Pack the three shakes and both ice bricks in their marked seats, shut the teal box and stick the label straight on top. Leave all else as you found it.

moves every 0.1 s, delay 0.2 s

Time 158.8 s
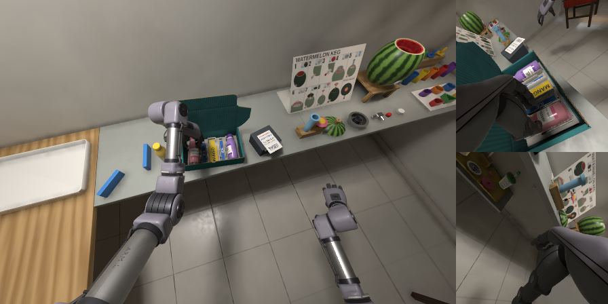C564 R621701279548587495502504600096t515488623i526605624m505606625r484606622l460602603e592642178 L457666337478597490405476480034t515477624i523429626m505428625r487427622l467428609e452627262

L500504501500501499500t500503500i500497500m500497500r500498500l499497500
L499509502500502498500t500501500i500498500m500499500r500499500l500498500
L498515502500502497500t500505500i500495500m500495500r500496500l499496500
L499517502500503497500t500501500i500499500m500499500r500499500l500499500
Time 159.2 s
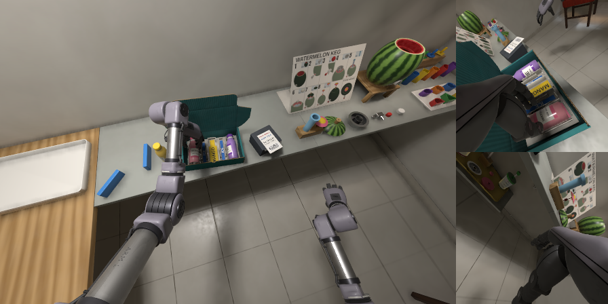C564 R621701279548587495502504600096t515488623i526605624m505606625r484606622l460602603e592642178 L457667337479597490405477481037t515479624i523427626m505427625r487427622l466426609e452627263

L499518502t500504500i500496500m500496500r500496500l499496500
L499517502500502498500t500505500i500495500m500495500r500495500l499495500
L499517501
L498516500
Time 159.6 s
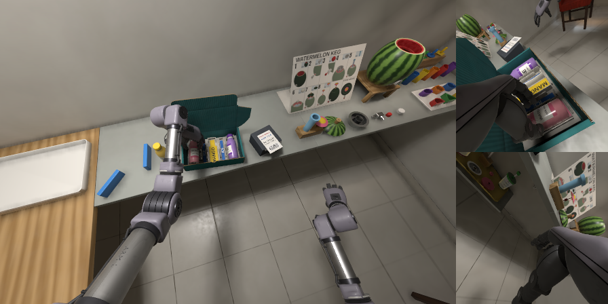C564 R621701279548587495502504600096t515488623i526605624m505606625r484606622l460602603e592642178 L457674338481598490403480484043t515482624i523424626m505424625r487424622l466423610e450626263

L499514500t500502500
L499511500
L499506501
hold
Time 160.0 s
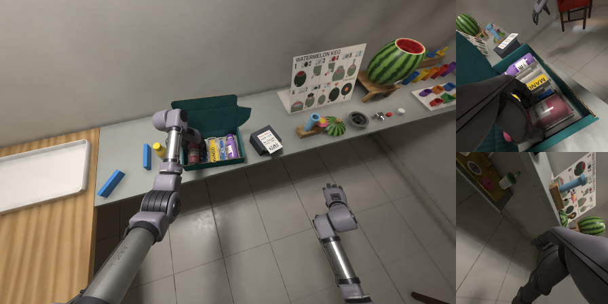C564 R621701279548587495502504600096t515488623i526605624m505606625r484606622l460602603e592642178 L456681338482598490403481485051t515486624i523420626m505420625r486420622l465420610e449626264

L500500500
Lt500498500i500502500m500502500r500502500l500501500
Lt500495500i499505500m500505500r500505500l501504500
Lt500495500
Lt500495500i499506500m500499500r500505500l501504500
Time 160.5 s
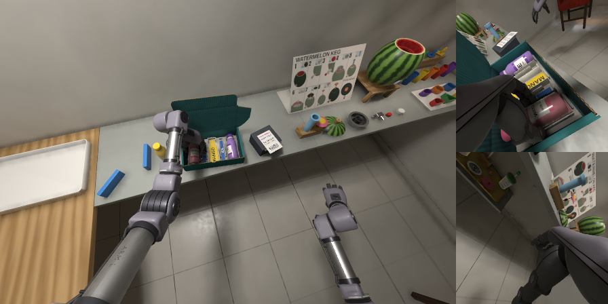C564 R621701279548587495502504600096t515488623i526605624m505606625r484606622l460602603e592642178 L456682338482598490403481485051t515486624i523421626m505420625r486421622l465420610e449626264

Lt500496500m500499500r500504500l501504500
Lt500501500i500502500m500501500r500501500l501504500
Lt500496499i500504499m500503499r500502499l501505500
Lt500494499m500504499
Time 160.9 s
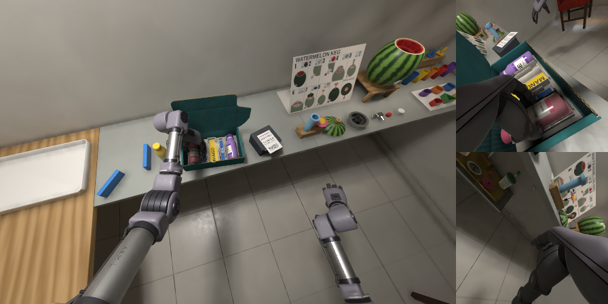C564 R621701279548587495502504600096t515488623i526605624m505606625r484606622l460602603e592642178 L456682338482598490403481485043t515481624i523426626m505420626r487426622l466425610e449626264

Lt500493499i500505499m500504499l501503500
L499500497r500501500
L500500495m500504499
L500501494i500504499
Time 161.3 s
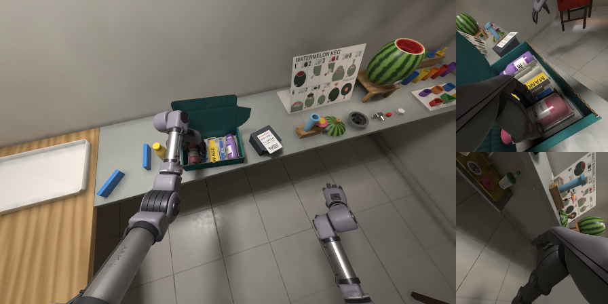C564 R621701279548587495502504600096t515488623i526605624m505606625r484606622l460602603e592642178 L456681338482598491403481485039t515479624i523428625m505423625r487426621l467430610e449627263

L500501494t501496499m500501500
L500501495t500499500i500501500m500499500r500501500
L500500498t500501500i500499500r500499500
Lt500503500i500498500m500498500l500499500
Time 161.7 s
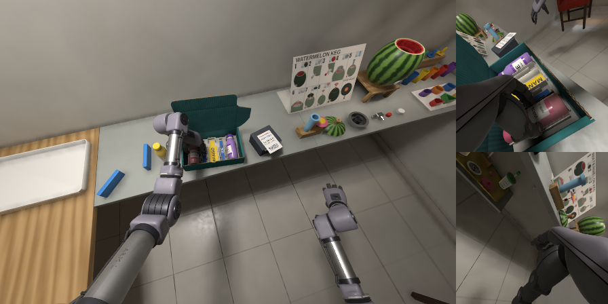C564 R621701279548587495502504600096t515488623i526605624m505606625r484606622l460602603e592642178 L456682336482598491403481485036t515477623i523428625m505425625r487427622l467430610e449629261

Lt500503500i500498500m500498500r500498500l500498500
Lt500503500i500498500m500497500r500498500
Lt500504500i500497500m500496500r500496500l499496500
Lt500504500i500496500r500496500l499496500
Lm500497500
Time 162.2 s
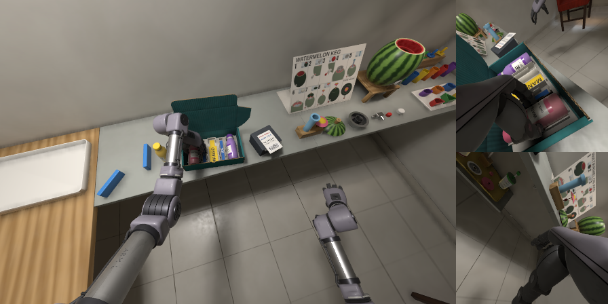C564 R621701279548587495502504600096t515488623i526605624m505606625r484606622l460602603e592642178 L456682336482598490403481485042t515481624i523425625m505422624r487425622l467429610e449629261

hold
Lt500501500i500498500r500499500l499497500
Lt500502501m500501501r500499500l499495500
Ll499495500
hold
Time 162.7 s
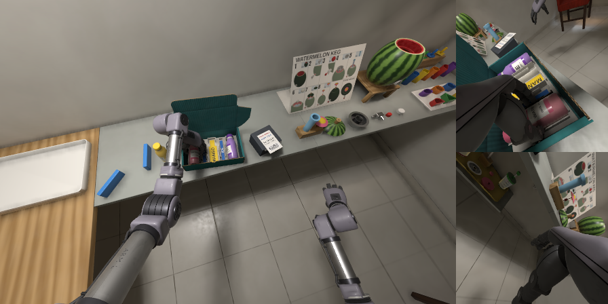C564 R621701279548587495502504600096t515488623i526605624m505606625r484606622l460602603e592642178 L456682336482598490403481485049t514484624i523421625m505419624r486421622l466424610e449629261

hold
L501495500
L502488499t501501500i500498500m500499500r500498500l500499500
L502477500502499500500t501505500i500495500m500495500r500495500l499495500
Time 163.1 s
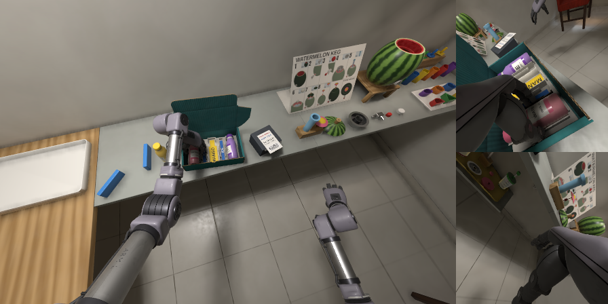C564 R621701279548587495502504600096t515488623i526605624m505606625r484606622l460602603e592642178 L456680336482598490403481485051t514486625i523421625m505420625r486420622l465420610e450629261

L501469500506498500500t500508500i501492500m500492500r499492500l498492500
L496473499516497499500t500511500i501490500m500490500r499490500l498492499
L490484496526495499500t500509500i501492500m500492500r499492500l499494499
L484494488534494499500
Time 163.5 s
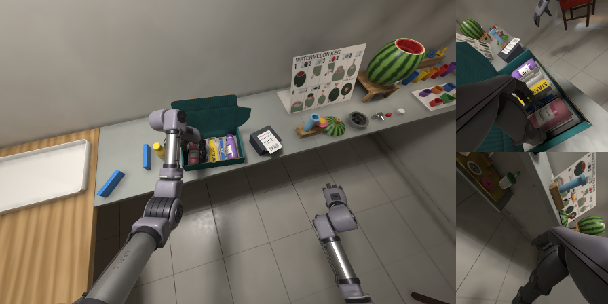C564 R621701279548588495502504600096t515488623i526605624m505606625r484606622l460602603e592642178 L456670336483599501403484480066t515493625i524413625m505412625r486413622l463412609e450633256

L481499481537496500500r500498500l500498499
L477500475539498501500
L475499472540501503500
L474499471537503506500
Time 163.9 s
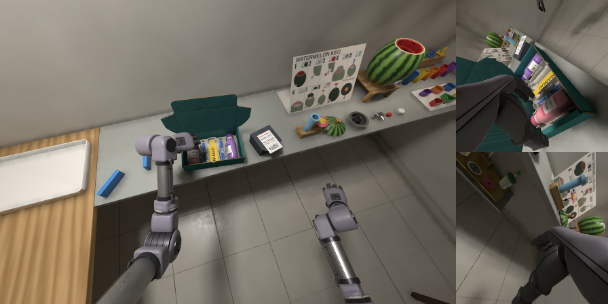C564 R621701279548588495502504600096t515488623i526605624m505606625r484606622l460602603e592641178 L449668332482586548405498469076t515499625i525408625m505408625r485408622l463411609e446649229

L475499473533504507500
L474501476531504508500
L471505478529503508500
L465509482524501508500
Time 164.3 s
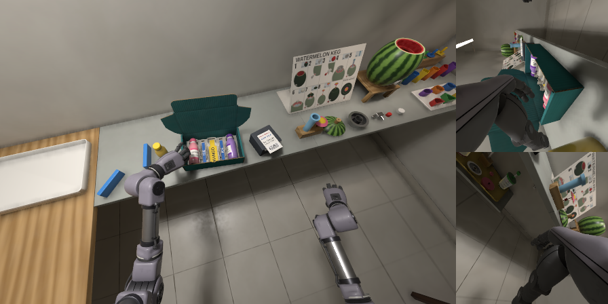C564 R621701279548588495502504600096t515488623i526605624m505606625r484606622l460602603e592641178 L437666321480547586403503475076t515499625i525408625m505408625r485408622l463412609e432653198

L462513487519498508500
L470512494512497506500
L483508500506498503500
L494505502
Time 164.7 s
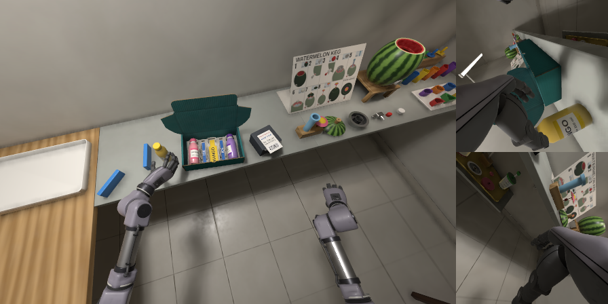C564 R621701279548588495502504600096t515488623i526605624m505606625r484606622l460602603e592641178 L425669317475524594403501474076t515499625i525408625m505408625r485408622l463412609e415647185

hold
hold
L500500500
L500500501
L499502504
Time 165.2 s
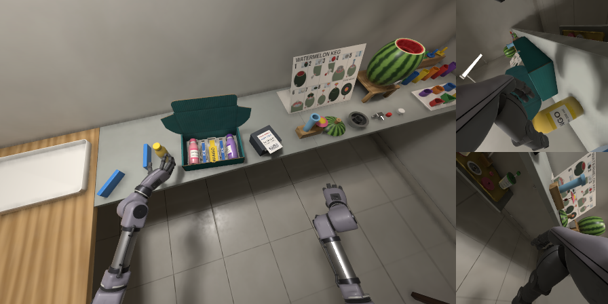C564 R621701279548587495502504600096t515488623i526605624m505606625r484606622l460602603e592642178 L423670317474522594404500474076t515499625i525408625m505408625r485408622l463412609e413647186

L497506509t500499500i500501500m500501500r500501500l499497499
L496510514t500498500i500502500
L495513518t500493501i500505501m500502500r500504500l500501500
L495514519t500498500i500503500m500503500r500503500l500501500
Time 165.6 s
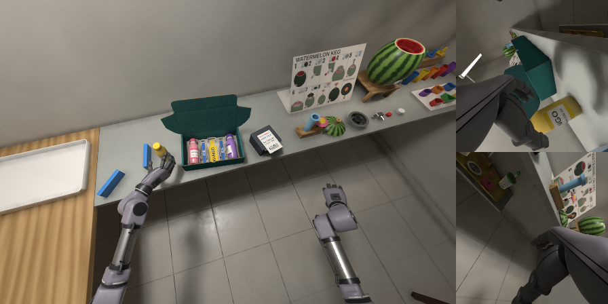C564 R621701279548587495502504600096t515488623i526605624m505606625r484606622l460602603e592642178 L422673322474522594404500474074t515498625i524410625m505408625r485409622l463410609e413647189

L495513517t500497500i500503500m500505500r500504500l501503500
L496511514
L497508510t500498500i500501500r500502500
L498504506t500498500i500503500
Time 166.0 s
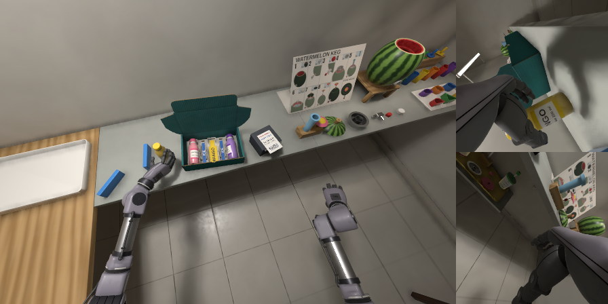C564 R621701279548587495502504600096t515488623i526605624m505606625r484606622l460602603e592642178 L420678328474522594404500474066t515494625i524413625m505413625r486413622l464417611e413648197

Lt500501500i500501500l499496499
Lt500501500m500501500
Lt500494500i500503500m500503500r500505500l500501499
Lt500501500i500501500m500501500r500501500l500499499
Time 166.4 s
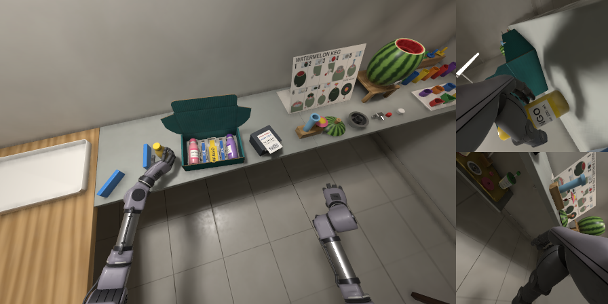C564 R621701279548587495502504600096t515488623i526605624m505606625r484606622l460602603e592642178 L419678330474522594404500474065t515494625i524415625m505414625r486413622l464414610e413648199

Lt500498500i500505500m500504500r500504500l500501499
Lt500497500i499507500m500507500r501506500l500502498
Lt500492500i499510500m500510500r501509500l501505498
Lt500490500i500505500m500507500r501510500
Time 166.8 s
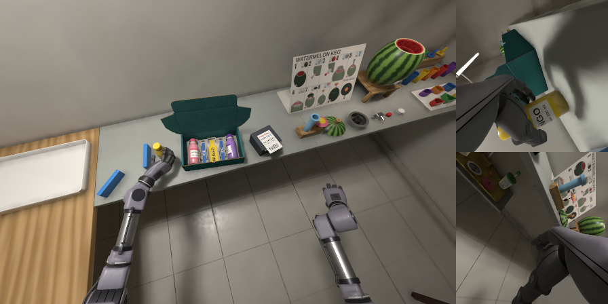C564 R621701279548587495502504600096t515488623i526605624m505606625r484606622l460602603e592642178 L419678329474522594404500474058t515491625i524419625m505418626r486418622l465418611e413648199

Lt500490500i500498500m500506500r500505500l501505499
Lt500500499i500502499m500501499r500505500
Lt500494499i500506499m500502499r500502500l501506500
Lt501487498i499510499m500504499r500503499
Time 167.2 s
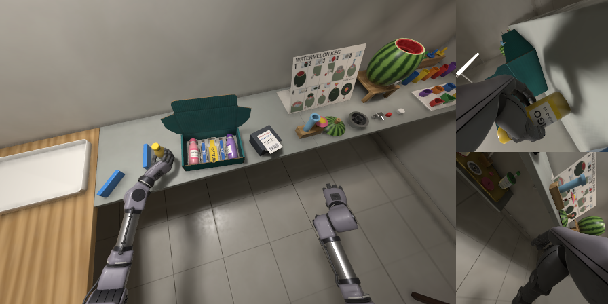C564 R621701279548587495502504600096t515488623i526605624m505606625r484606622l460602603e592642178 L419678329474522594404500474046t515485625i523422625m505424626r487425622l466425609e413648199

Lt501484497i499509499m500504499
L500495499t501482497i499510499m500506499r500503499
L500488499i499511498m500507499r500502500l501503500
L502479495
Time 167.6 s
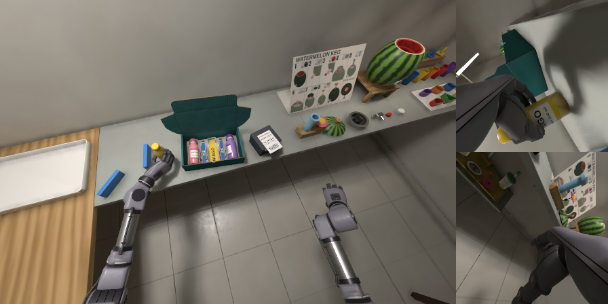C564 R621701279548587495502504600096t515488623i526605624m505606625r484606622l460602603e592642178 L419678329474523594404500474043t516483624i523426625m505425625r487426621l467429609e413648199

L503473492r500502500
L503476491r500503499
L502484494
L501492497
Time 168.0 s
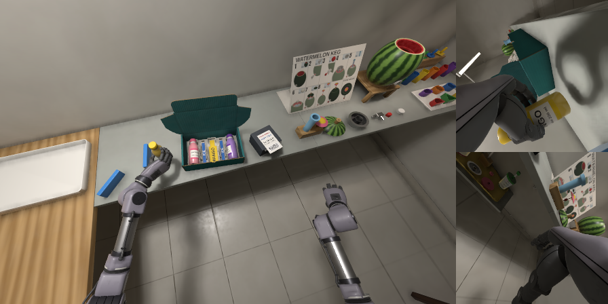C564 R621701279548588495502504600096t515488623i526605624m505606625r484606622l460602603e592641178 L420669326474523594404500474042t516484624i523427625m505426626r487426622l468432609e413648195

hold
L500499500
hold
L500498500
L501494499
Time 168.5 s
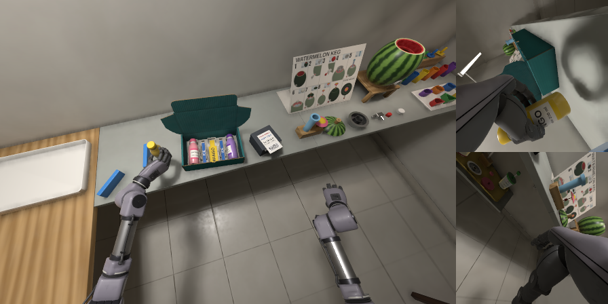C564 R621701279548587495502504600096t515488623i526605624m505606625r484606622l460602603e592641178 L421667326474523594404500474042t516484624i523427625m505426626r487426621l468432609e413648194

L504487498499501499500
L516476500494504495500
L527467503489507491500
L536468506483508489500
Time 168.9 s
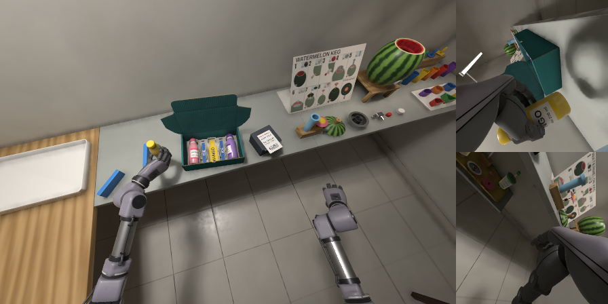C564 R621701279548588495502504600096t515488623i526605624m505606625r484606622l460602603e592641178 L424662325477527594403502476042t516484624i523427625m505426626r487427621l468432609e413648194

L540476507479508489500
L541485508475507490500
L540492509473506491500
L542498511470504492500
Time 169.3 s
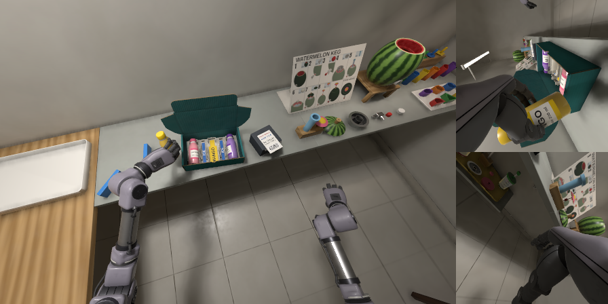C564 R621701279548587495502504600096t515488623i526605624m505606625r484606622l460602603e592642178 L442653327495559581402512485042t516484624i523427625m505426626r487427621l468432609e422651208

L546504514466504493500
L552509518462505494500
L555512522461506496500
L550514521465505500500t499482497r500501500
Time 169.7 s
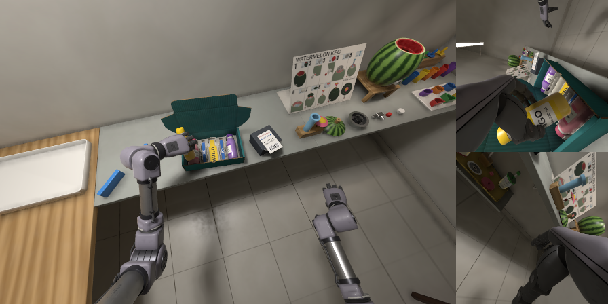C564 R621701279548587495502504600096t515488623i526605624m505606625r484606622l460602603e592642178 L459656331505587548402514484042t516484624i523427625m505426626r487427621l468432609e443647235

L543517518469505502500
L531521514475503503500
L520525512480501504500
L509522507488500503500
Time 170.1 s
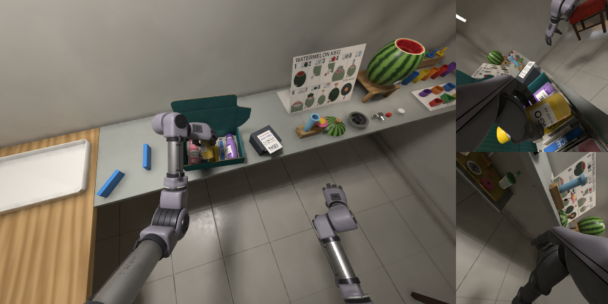C564 R621701279548587495502504600096t515488623i526605624m505606625r484606622l460602603e592642178 L478664337505600504401505486042t514484624i523428625m505426626r487426622l468432609e457631257

L503516503494500502500
L500509501t502483497i500509498
hold
hold
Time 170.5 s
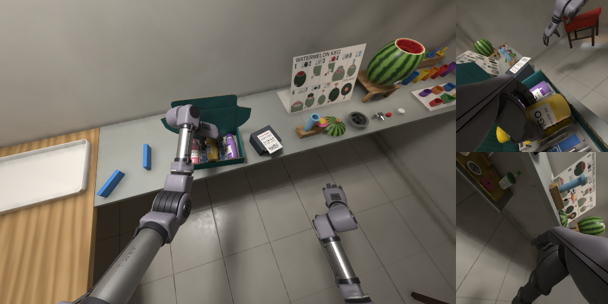C564 R621701279548587495502504600096t515488623i526605624m505606625r484606622l460602603e592641178 L480671339501600492401500486042t514484624i523428625m505426626r487425622l468432609e458625263

hold
L500504501499499500500
L499508503498498500500
L499512505498498499500
L499514506498498499500
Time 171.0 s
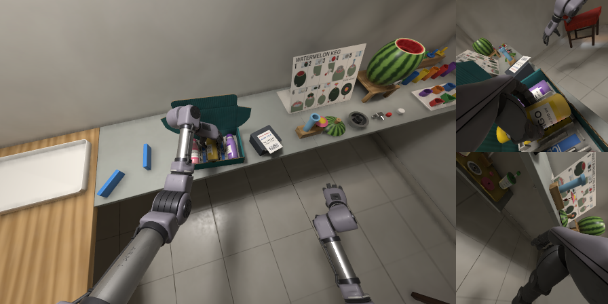C564 R621701279548587495502504600096t515488623i526605624m505606625r484606622l460602603e592641178 L480672339501600491401500485042t514484624i523428625m505426626r487426622l468432609e457625264

L499513504t503483497
L500511501500499500500
L501509498
L501508497t501487498i500506499m500505499
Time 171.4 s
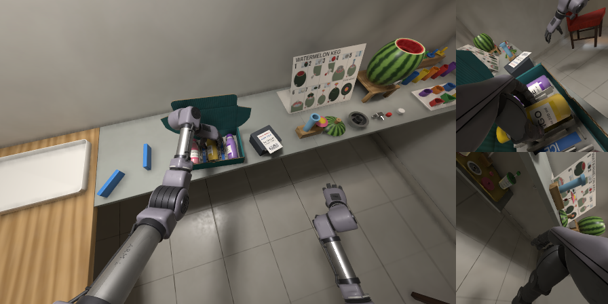C564 R621701279548587495502504600096t515488623i526605624m505606625r484606622l460602603e592642178 L480678341502599489402501483042t515484624i523428625m505426626r487426622l468432609e456623266

Lt500495500i500502500m500502500r500501500
Lt499500500i500499500m500499500r500499500
L500499500t500501500l500499500
Li500496500m500496500r500497500l499497500
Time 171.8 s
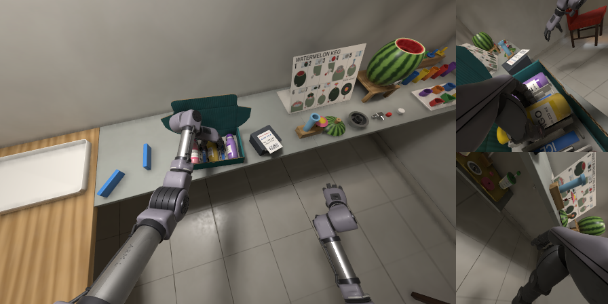C564 R621701279548587495502504600096t515488623i526605624m505606625r484606622l460602603e592641178 L480680340502599489402501483039t515482625i523429625m505427626r487426622l468432609e456623265

Lt500505500i501493500m500494500r499494500l498490500
Lt500503500l498489500
Lt500501500r500497500
Ll499496500
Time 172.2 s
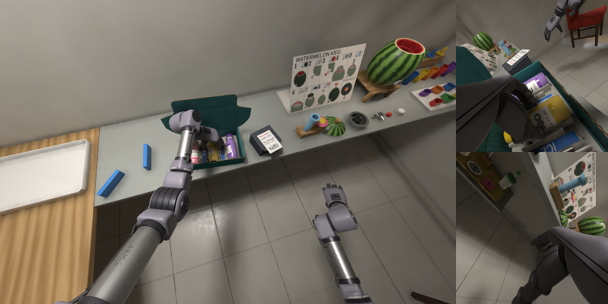C564 R621701279548587495502504600096t515488623i526605624m505606625r484606622l460602603e592642178 L480680340502599489402501483049t515486625i523423625m505422626r486422622l466426609e456624265

hold
hold
hold
L500495499
L499488499t500498500i500501500m500503499r500502500l500502500
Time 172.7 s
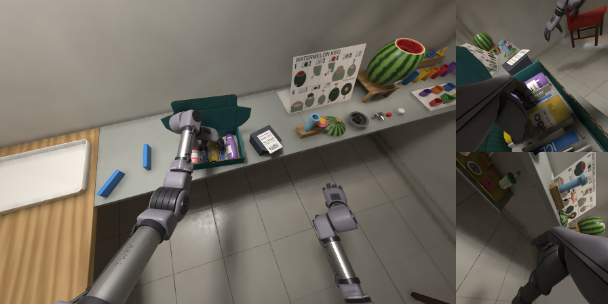C564 R621701279548587495502504600096t515488623i526605624m505606625r484606622l460602603e592642178 L480680340502599489402501483051t515486625i523421625m505420626r486420622l465420609e456624265

L496475497501501500500t500496499m500502499
L488465495503501500500t500491499i500504500m500503499
L471468492507498501500t500499500i500501500m500501500r500501500l500501500
L452478488512495501500i500501500
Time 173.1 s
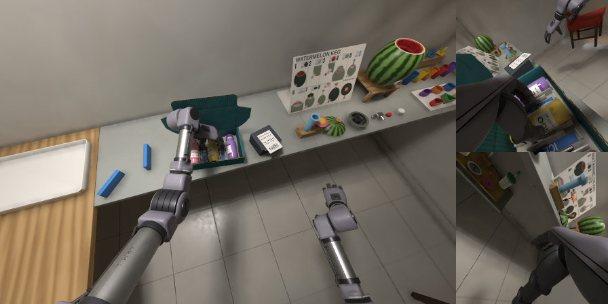C564 R621701279548587495502504600096t515488623i526605624m505606625r484606622l460602603e592642178 L478671339502600492401501483045t515482624i523422625m505422625r486422622l465421609e456626262

L438489487514494501500
L434498488513495501500
L432504492511498501500
L432507494508501502500
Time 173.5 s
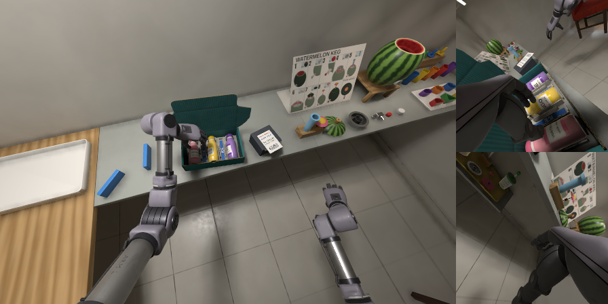C564 R621701279548588495502504600096t515488623i526605624m505606625r484606622l460602603e592641178 L455665335501599510403503476045t515483624i523423625m505423625r486422622l465422609e441637251

L431508494506502503500
L432507494504502503500
L432506494503502502500
L434503495503502502500
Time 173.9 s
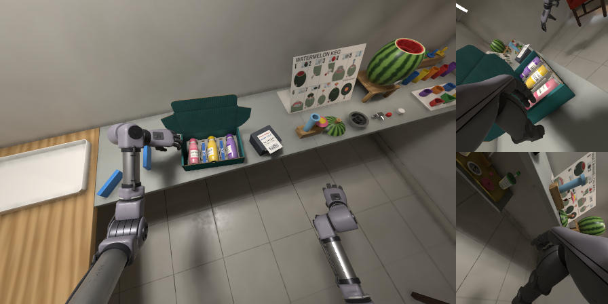C564 R621701279548588495502504600096t515488623i526605624m505606625r484606622l460602603e592641178 L426668333498598520402502479046t515483624i523423625m505423625r486422622l465422609e417637244

L440502495502502502500
L451502495502501502500
L467503496
L481504497
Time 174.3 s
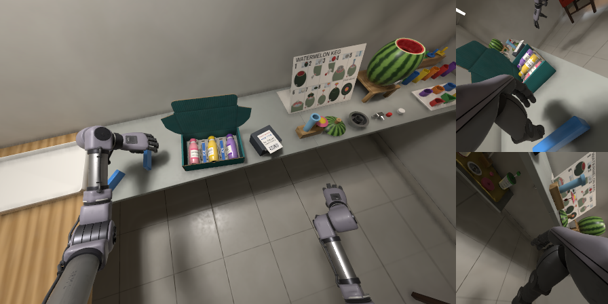C564 R621701279548588495502504600096t515488623i526605624m505606625r484606622l460602603e592641178 L401669331496597523402501481046t515483624i523423625m505423625r486422622l465422609e400630242

L492503499
hold
hold
hold
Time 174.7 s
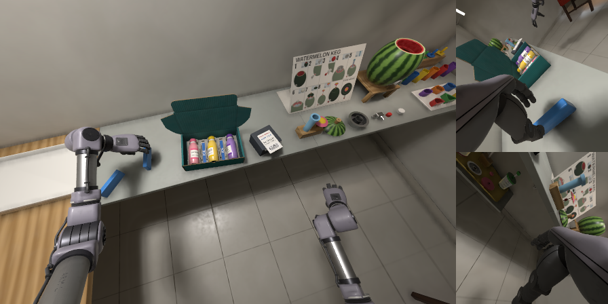C564 R621701279548587495502504600096t515488623i526605624m505606625r484606622l460602603e592641178 L396670330496597524402500481046t515483624i523423625m505423625r486422622l465422609e398629241

L500505501
L500510502t500499500i500501500m500501500r500501500l500501500
L500516502t500496500
L500520502t500499500l500502500
L499521502t500497500i500503500m500503500r500504500l501504500
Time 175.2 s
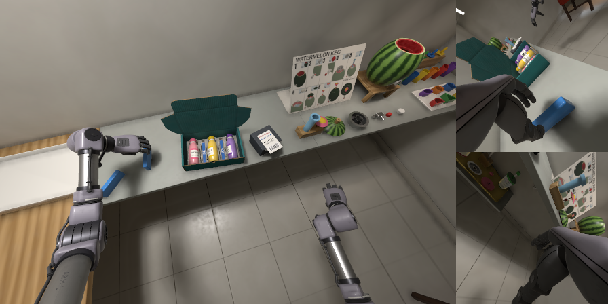C564 R621701279548587495502504600096t515488623i526605624m505606625r484606622l460602603e592642178 L396674331496597524402500481044t515482624i523423625m505424625r487423622l466422609e399629242

L499519503t500496499m500501500r500505500l501505500
L500516502t500499500i500501500r500501500l500501500
L500513501t500498500i500503500m500503500r500502500l500502500
L500507500t500497500i500502500m500501500
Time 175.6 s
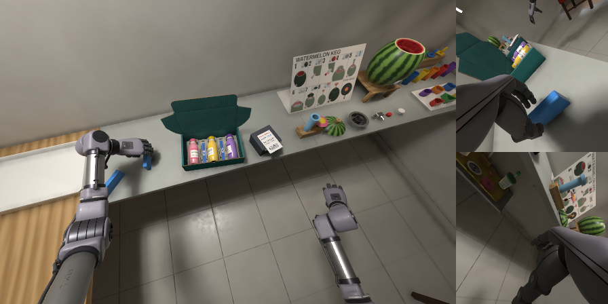C564 R621701279548587495502504600096t515488623i526605624m505606625r484606622l460602603e592642178 L396682332496597523402500481038t515479624i523426625m505425625r487427622l466427609e402629244

Lt501490498i500505499m500503499r500502500
Lt500499500i500501500m500502500
Lt500498500i500504500m500505500r500504500l501504500
Lt499498501i499506501m500508501r501507500l501507500
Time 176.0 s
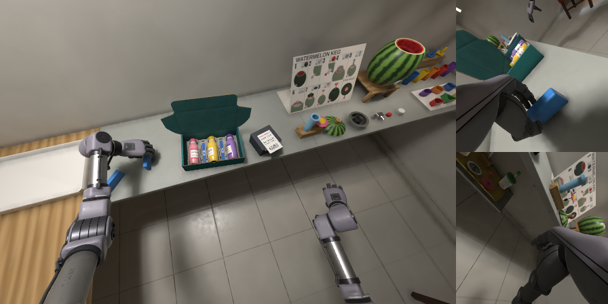C564 R621701279548588495502504600096t515488623i526605624m505606625r484606622l460602603e592642178 L396683332496597524402500481029t516473623i523430625m505428624r487428622l467428609e402630245

Lt500492500i499510500m500510500r501510500l502509500
Lt500490500i499511500m500511500r501511500l502510500
Lt500492500i499505500m500505500r500505500l501505500
Lt500499499i500501499m500500499r500503500l501505500
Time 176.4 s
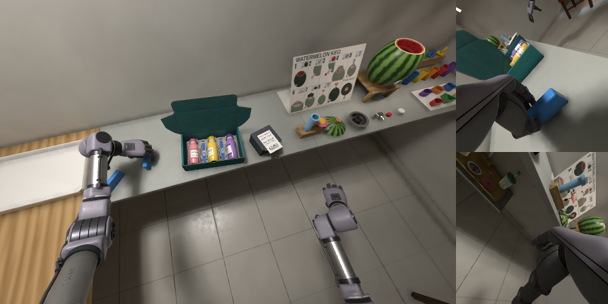C564 R621701279548587495502504600096t515488623i526605624m505606625r484606622l460602603e592642178 L396683332496597524402500481017t515470624i522438626m505438625r488438622l469437609e402630245

Lt501492497i500503498m500500499
Lt501486495i499507497m500503498r500502499
L500497500t501484495i499508498r500502499
L500492500i499509497m500505498r500503499
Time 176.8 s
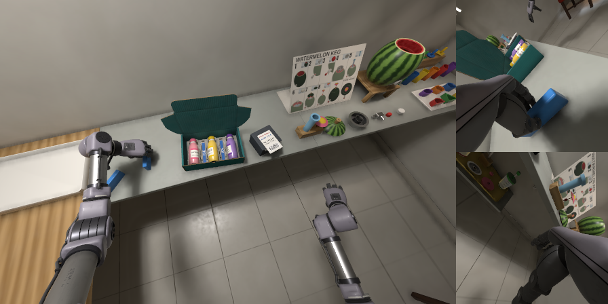C564 R621701279548587495502504600096t515488623i526605624m505606625r484606622l460602603e592642178 L396683332496597524402500481016t515469624i522438625m505438625r488439622l470442609e402630245

L500483500i499510497l500501500
L500474500
L500472500t501485495
L500479500
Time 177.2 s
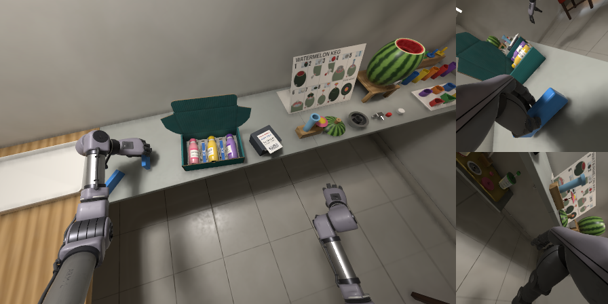C564 R621701279548588495502504600096t515488623i526605624m505606625r484606622l460602603e592641178 L396676331495597524402500481015t515469624i522438625m505438625r488439622l470443609e400629244

L500487500
hold
hold
hold
